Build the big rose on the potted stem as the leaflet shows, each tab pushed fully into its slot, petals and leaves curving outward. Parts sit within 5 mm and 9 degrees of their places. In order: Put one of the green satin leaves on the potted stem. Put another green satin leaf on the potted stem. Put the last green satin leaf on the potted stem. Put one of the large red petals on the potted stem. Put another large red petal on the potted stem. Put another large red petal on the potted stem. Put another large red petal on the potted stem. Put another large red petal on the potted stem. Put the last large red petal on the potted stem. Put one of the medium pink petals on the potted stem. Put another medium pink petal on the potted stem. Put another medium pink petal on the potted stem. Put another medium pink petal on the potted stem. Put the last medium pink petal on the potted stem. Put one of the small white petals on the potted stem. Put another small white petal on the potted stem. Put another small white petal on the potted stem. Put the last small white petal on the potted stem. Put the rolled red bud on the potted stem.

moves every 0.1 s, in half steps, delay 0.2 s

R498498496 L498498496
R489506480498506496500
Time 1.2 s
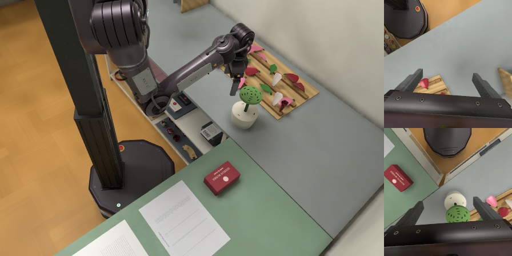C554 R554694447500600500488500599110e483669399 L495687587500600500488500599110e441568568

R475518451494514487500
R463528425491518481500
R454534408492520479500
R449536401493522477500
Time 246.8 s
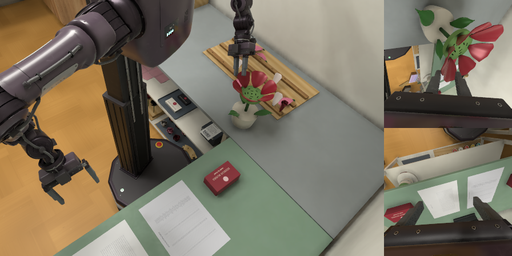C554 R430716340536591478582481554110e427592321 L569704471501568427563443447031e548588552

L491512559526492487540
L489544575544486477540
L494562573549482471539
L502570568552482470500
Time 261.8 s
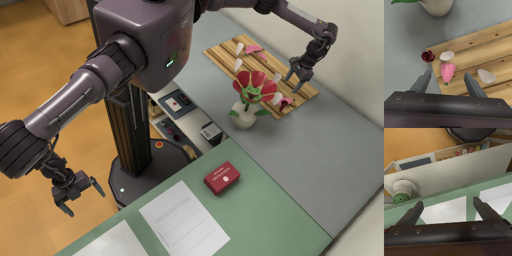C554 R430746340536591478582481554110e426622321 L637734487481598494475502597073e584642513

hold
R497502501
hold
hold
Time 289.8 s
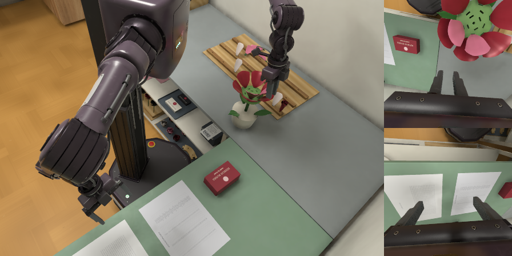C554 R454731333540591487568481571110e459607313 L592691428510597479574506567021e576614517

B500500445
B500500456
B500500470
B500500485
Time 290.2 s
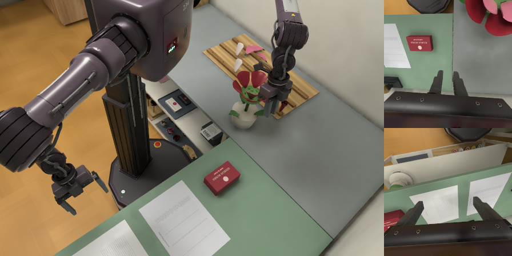C554 R434731338537591480580480557110e433607318 L586691406506597478585506553021e588614496

hold
hold
hold
hold
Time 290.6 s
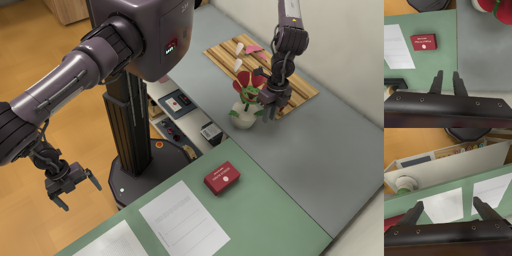C554 R429731340536591478582481554110e425607321 L585691401506597478587506549021e591614489

hold
R499502502 L499500502
R501510503e500510500 L500512504e501512498
R501526503e500526500 L500528504e501528498
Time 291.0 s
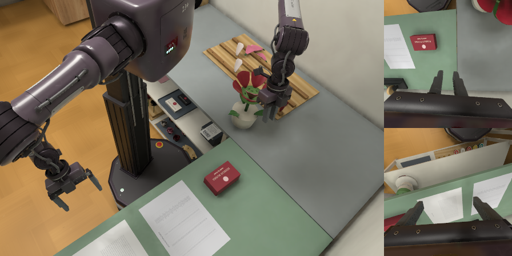C554 R430731340536591478582481554110e426607321 L585691401506597478587506549021e591614489

R498540503e497538501 L501542503e499540497
R499542502e497540501 L499542502e499540497
R499536502e500534500 L498536503e501534498
R498534503e500534500 L498534503e501534498
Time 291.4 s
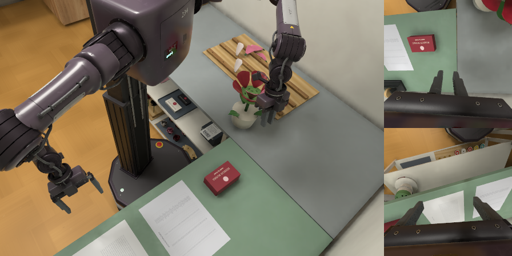C554 R430739340536591478582481554110e425612321 L585699401505597478587506549021e591619489

R500530504e503530499 L500530504e501534498
R500532504e503532499 L500532504e501536498
R501528503e508532498 L499528502e501536498
R499514502e509518496 L499514502e498520496
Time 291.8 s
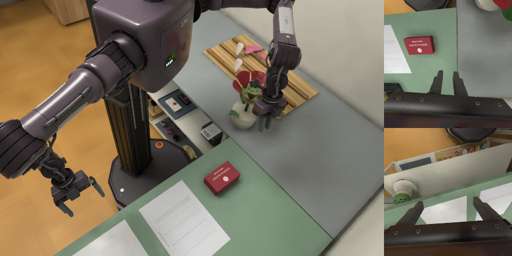C554 R430746340536591478582481554110e425620321 L585706401506597478587506549021e591627489

Le501508498
hold
hold
hold
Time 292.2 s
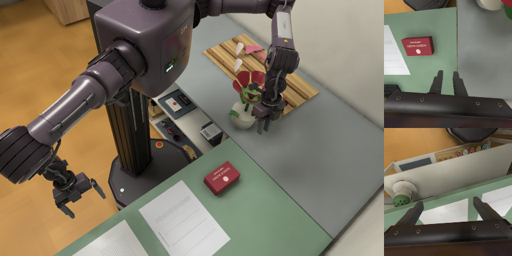C554 R430749340536591478582481554110e426625321 L585709401505597478587506549021e591632489

L520492530500492507500e496480523
L539484560503482515500e493468552
L554488582504470521500e489474563
L560498595505462526500e486484568
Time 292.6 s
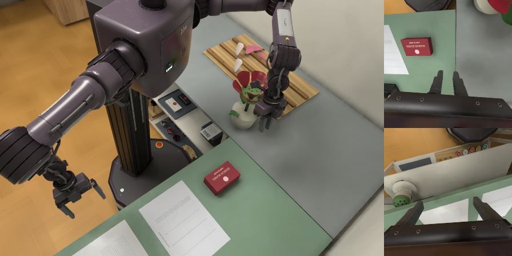C554 R430750340536591478582480554110e426625321 L586709404504598478586508551021e591630491

L559510602504460528500
L556516602504458528500
L552522602505458526500
L548526604506460525500
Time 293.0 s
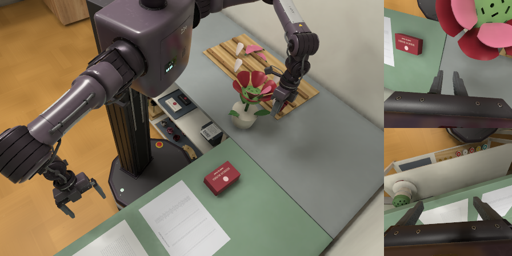C554 R430749340536591478582481554110e426625321 L601709426489598481563522575021e587627507

L541530605506460522500e481510537
L537532607505460519500e481508540
L533530610504462516500e479510536
L528532611505464515500
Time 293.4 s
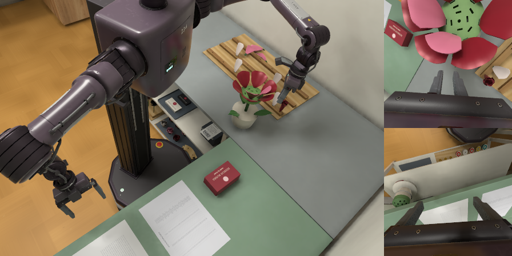C554 R430749340536591478582481554110e426625321 L612715449477595480531527591021e583630518

L523532611506466513500
L518532612507466511500
L513530612508466510500
L511530613508468510500
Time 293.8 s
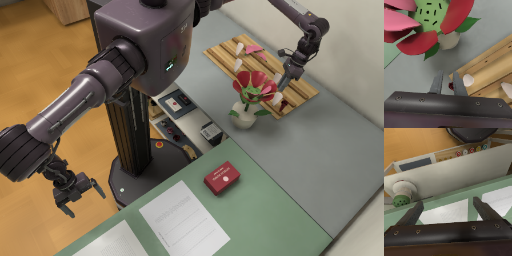C554 R430749340536591478582481554110e425625321 L618722473473593477502525597021e579633526

L505528614507468508500
L501526614508470507500
L497524616509472505500
L492524616510472503500
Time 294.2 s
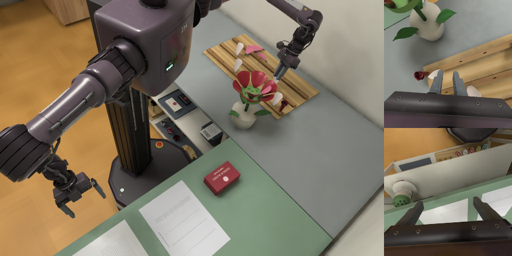C554 R430749340536591478582481554110e425625321 L621729499472593475476519595021e574635532

L488522616511472502500
L486518615509472501500
L481516616509474501500
L476516616511476502500
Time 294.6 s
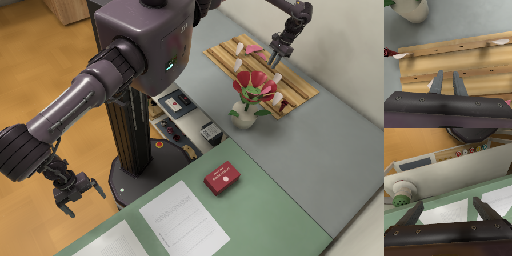C554 R430749340536591478582481554110e425625321 L620734525475594475455511589021e571637536

L473516614512476500500
L469516612513476498500
L462518612513476498500
L455522608513478498500
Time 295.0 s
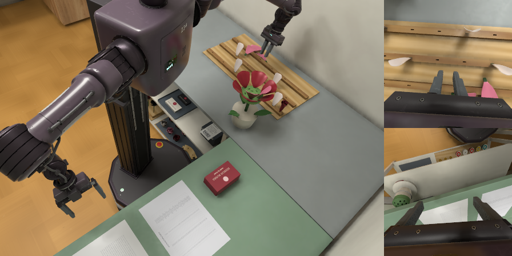C554 R430749340536591478582481554110e425625321 L615738550479595478439505579021e568638538

L450538598514480496500
L451554580514482496500
L464558546509488496500
R498500499 L479554513
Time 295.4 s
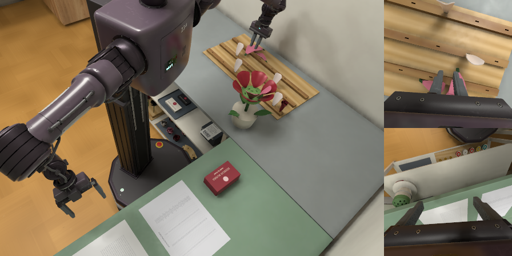C554 R430749340536591478582481554110e425625321 L605746574484597484426499568021e564640542

L489532498e496502502
L497508498e502494504
hold
hold
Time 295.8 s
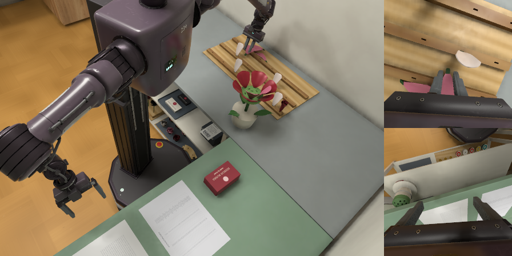C554 R430749340536591478582481554110e426625321 L601755577486598486424498565021e562642543

L494514499503496502500
L494526499
L498528496502498501500
L497524498
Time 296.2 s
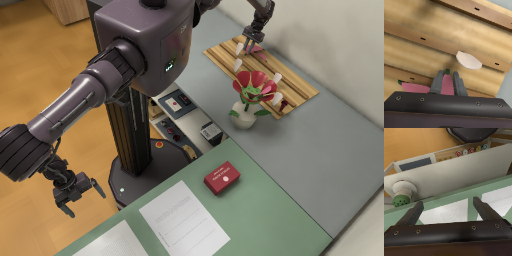C554 R430749340536591478582481554110e426625321 L601757577485598487423496564021e562642543

L495518497
L496512500
L497506498
hold
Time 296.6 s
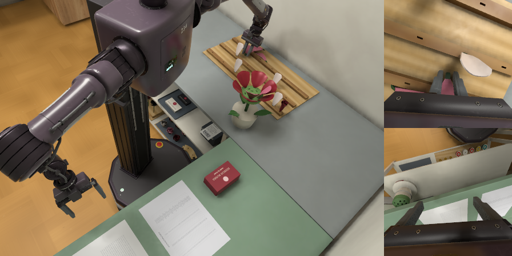C554 R430749340536591478582481554110e426625321 L600763577485598488422496563021e563646541

hold
L497498501500500500496
hold
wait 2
L497498501500500500496
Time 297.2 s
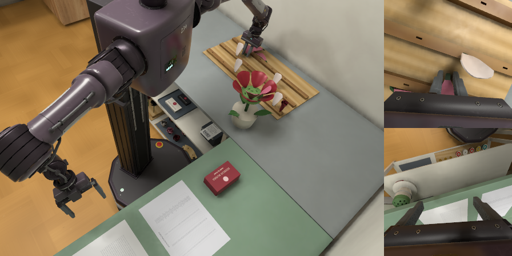C554 R430749340536591478582481554110e426625321 L600763577485598488423496563021e564647541

hold
L498498499500500500496
hold
L500496500501500498496
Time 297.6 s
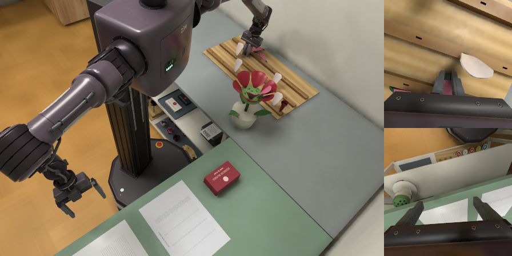C554 R430749340536591478582481554110e426625321 L600763577485598488423496563014e564647541

L499486502
L497474501500500500505
L498464499
L498460499
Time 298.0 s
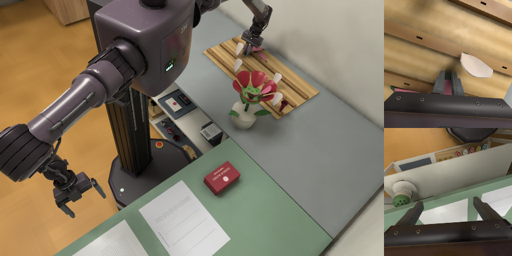C554 R430749340536591478582481554110e426625321 L601762577485598488423496563013e563645542

L497474501
L496490500
hold
L500498500500500500505
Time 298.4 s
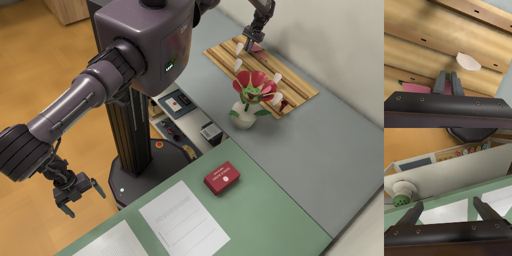C554 R430749340536591478582481554110e426625321 L601755577485598488423496563012e561641544

hold
hold
hold
hold
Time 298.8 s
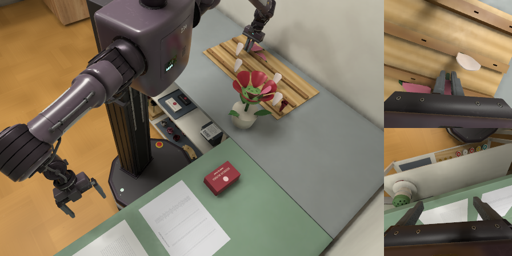C554 R430749340536591478582481554110e426625321 L601755577485598488423496563012e562641544

L497498498
L495498497
L497498498500500500505
hold
hold
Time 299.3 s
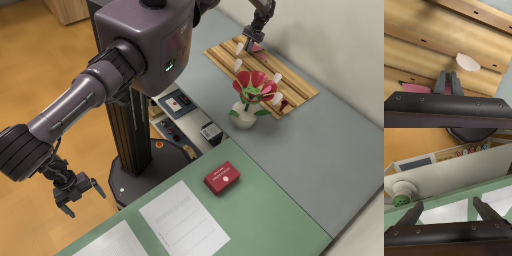C554 R430749340536591478582481554110e426625321 L600755577485598488423495563011e561641544

hold
L492470514500506500500
L482440531500516500500
L458430545497530501500
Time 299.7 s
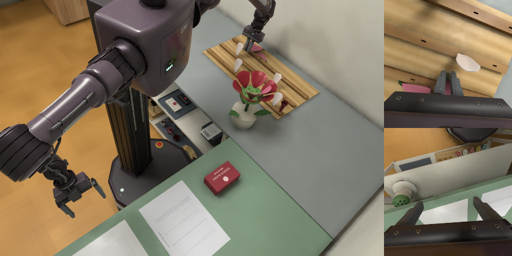C554 R430749340536591478582481554110e426625321 L600754577484598488423495564010e561641544

L430432549497544505500
L409444544496552507500
L396460534496558507505
L387476527497560505500
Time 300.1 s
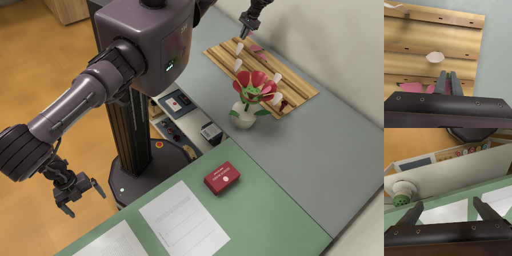C554 R430749340536591478582481554110e426625321 L589740587480598492443495582010e554635549

L384488520497558505500
L385500511497556505500
L385510502497554505500
L386518496497552505500
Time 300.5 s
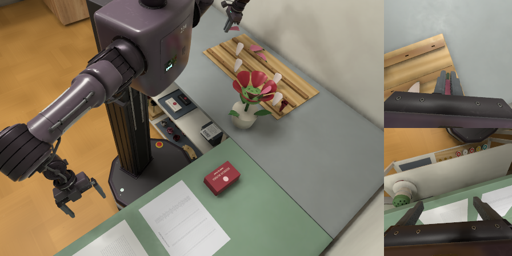C554 R430749340536591478582481554110e426625321 L565736593474596500485496599009e538624556

L389524491495550504500
L392530486495546504500
L394536480498544503500
L397542474498542503500
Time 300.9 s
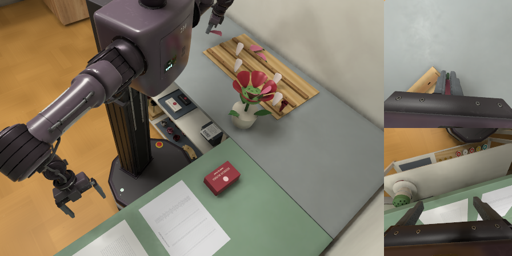C554 R430749340536591478582481554110e426625321 L539741592472596508525499597009e525615557

L401544472498540503500
L407548469498536503500
L420548467499530502500e483522506
L449532480502520501500e418532505
